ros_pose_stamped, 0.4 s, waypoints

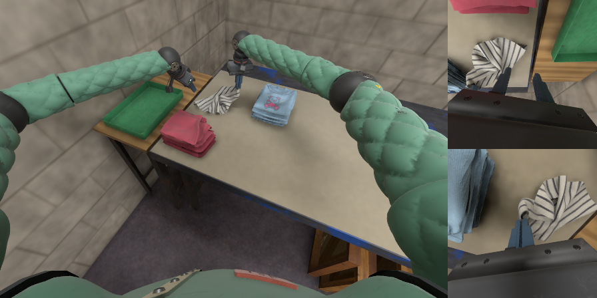R 1004 -71 934, -4 3 -100, -27 96 4, 2. L 946 163 968, 45 -21 -87, 59 80 12, 46. Base. Head 0 52. Camera 144 2 1521, 61 0 -79, 0 -100 0
right_pose: {position: {x: 1.0040, y: -0.0713, z: 0.9338}, orientation: {x: 0.136, y: -0.990, z: -0.018, w: 0.019}}
right_gripper: {position: 0.0021}
left_pose: {position: {x: 0.9462, y: 0.1634, z: 0.9682}, orientation: {x: 0.319, y: 0.912, z: -0.024, w: 0.256}}
left_gripper: {position: 0.0461}
base: {forward: 0.0000, left: 0.0000, turn_left: 0.000}
head: {pan: -0.001, tilt: 0.899}

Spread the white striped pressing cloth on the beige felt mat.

right_pose: {position: {x: 0.9979, y: -0.0593, z: 0.9938}, orientation: {x: 0.133, y: -0.991, z: -0.017, w: 0.019}}
right_gripper: {position: 0.0046}
left_pose: {position: {x: 0.9205, y: 0.1710, z: 0.9868}, orientation: {x: 0.304, y: 0.908, z: -0.030, w: 0.287}}
base: {forward: 0.0001, left: 0.0000, turn_left: 0.000}
